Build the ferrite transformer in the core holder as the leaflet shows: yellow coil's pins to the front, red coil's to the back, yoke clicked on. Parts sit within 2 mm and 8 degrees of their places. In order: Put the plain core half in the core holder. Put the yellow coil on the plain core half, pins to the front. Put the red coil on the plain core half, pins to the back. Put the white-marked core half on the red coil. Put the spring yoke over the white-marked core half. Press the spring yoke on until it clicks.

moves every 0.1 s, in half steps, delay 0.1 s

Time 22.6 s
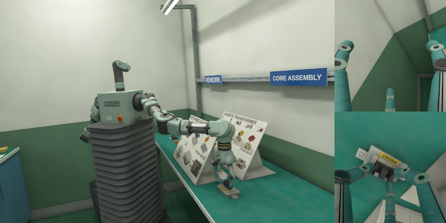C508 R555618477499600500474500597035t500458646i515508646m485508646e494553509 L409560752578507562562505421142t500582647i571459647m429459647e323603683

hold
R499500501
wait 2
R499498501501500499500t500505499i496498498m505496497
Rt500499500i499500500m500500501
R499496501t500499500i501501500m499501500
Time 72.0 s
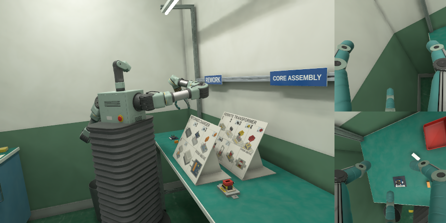C508 R527558688530589535460545421084t500450647i544525647m457525647e555524613 L409560752578507562562505421142t500582647i571459647m429459647e323603683

R347514576456422495500
R348514575459422497500
R362512567463430499500
R387510555470440501500
R427506533482460501500
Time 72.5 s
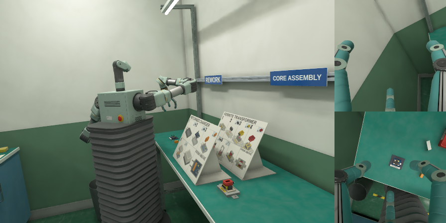C508 R497561703519596520510518402084t500450647i544525647m457525647e541516645 L409560752578507562562505421142t500582647i571459647m429459647e323603682

R463502516
hold
hold
hold
hold
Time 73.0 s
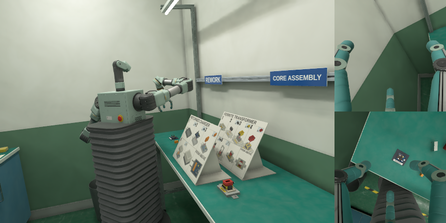C508 R490562707516597516523513403084t500450647i544525647m457525647e534514653 L409560752578507562562505421142t500582647i571459647m429459647e323603682

hold
hold
R503498494
hold
hold
hold
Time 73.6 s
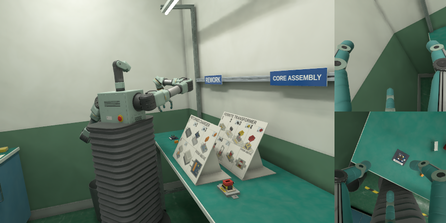C508 R490562707516597517522513403084t500450647i544525647m457525647e534514652 L409560752578507562562505421142t500582647i571459647m429459647e323603682

hold
B500500497
B499500487
B498500474
B497500460
B496501448
